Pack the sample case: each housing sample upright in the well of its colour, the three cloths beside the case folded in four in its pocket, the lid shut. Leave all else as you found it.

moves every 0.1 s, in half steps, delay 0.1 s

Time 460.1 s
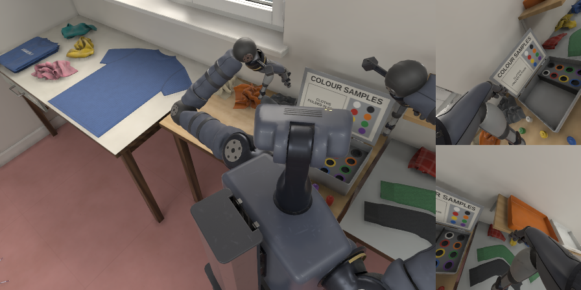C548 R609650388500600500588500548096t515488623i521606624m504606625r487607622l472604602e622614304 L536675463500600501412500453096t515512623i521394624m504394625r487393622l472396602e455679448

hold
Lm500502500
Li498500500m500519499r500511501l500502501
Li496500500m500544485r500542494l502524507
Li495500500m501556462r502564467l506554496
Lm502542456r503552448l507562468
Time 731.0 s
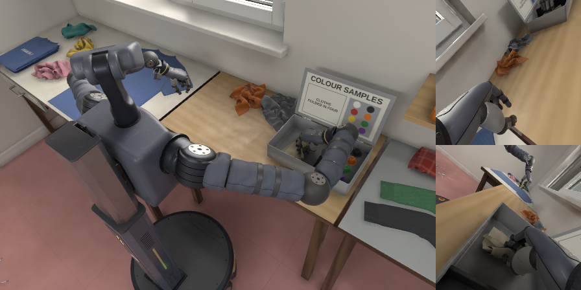C548 R565743447486598511425482564000t516542622i524557625m506556624r490541561l478540554e550685365 L439725538502600500402502480009t515470624i515436625m506456574r490460566l479461559e337679515

R496500504499500496500t499493501i500504500m500504500r500500502
R494500503497500497500t500495500i500505500m500504500r500500502
R494500503497500497500t500497500i500504500m500503500r500500502
R496500504496500496500t500496500i500505500m500505500r500500502
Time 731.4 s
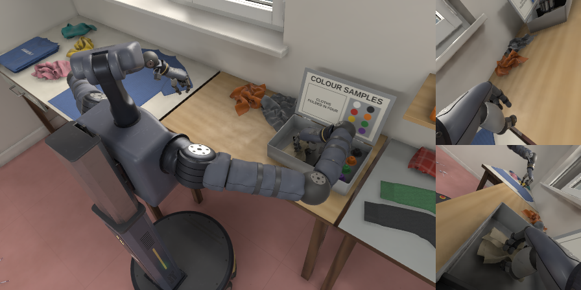C548 R564743448489599510425485564019t515529625i524563625m506563625r490541563l479539559e550685366 L439725538502600500402502480009t515470624i515436625m506456574r490460566l479461559e337679515

R496500504496500496500r500500502
R493500504497500497500t500496500i500504500m500505500
R494500503497500497500i500503500
R496500504499500496500t500495500i500505500m500505500
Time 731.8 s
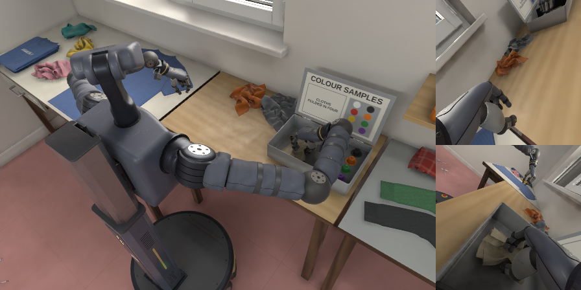C548 R563743449491599507424489565028t515525624i524568625m506569625r490540566l479539559e550685366 L439725538502600500402502480009t515470624i515436625m506456574r490460566l479461559e337679514

R496500504499500496500m500503500e504490504
R496500504t500494500i500505500m500505500
R496498504t500496500m500503500
R494500503t500494500i500505500m500505500
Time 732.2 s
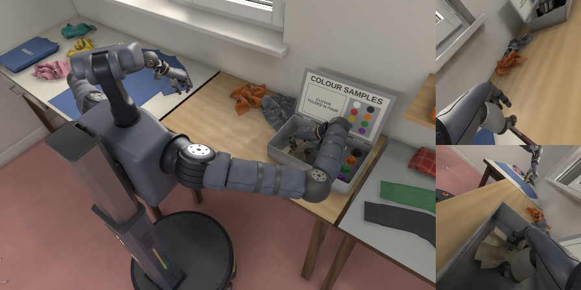C548 R563743450494600506424492565038t515520624i524574625m506574625r490541566l479539559e551683366 L439725538502600500402502480009t515470624i515436625m506456574r490460566l479461559e337679514

R494500503t500497500i500503500m500503500
R497500503t500495500i500506500m500505500
R496500504i500503500m500503500
R496500504t500494500i500506500m500506500
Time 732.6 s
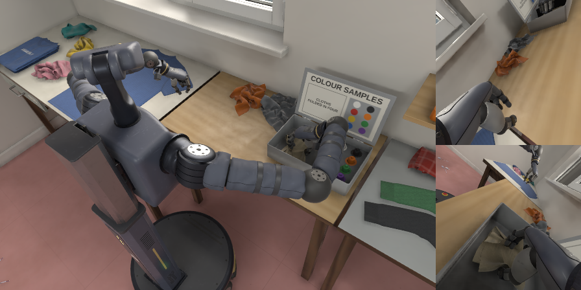C548 R562743450494600506424492565048t515515624i524579625m506579625r490541566l479539559e551683366 L439725538502600500402502480009t515470624i515436625m506456574r490460566l479461559e337679514

R496500504t500497500i500503500m500503500
R494500503t501494500i500506500m500506500
R494500503t501497500i500503500m500503500
R496500501t500494500i500506500m500506500
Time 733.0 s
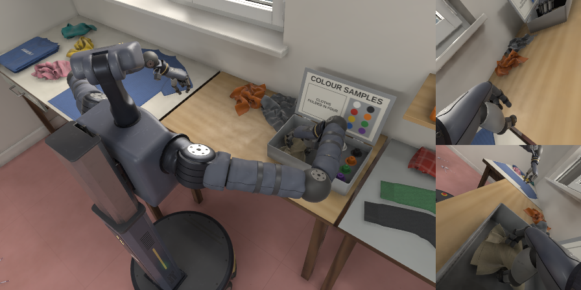C548 R561743451494600506424491565059t515510624i524584625m506584625r490541566l479539559e551683367 L439725538502600500402502480009t515470624i515436625m506456574r490460566l479461559e337679514

R497500503i500503500m500503500
R496500504t500494500i500506500m500506500
R496500504
Ri500503500
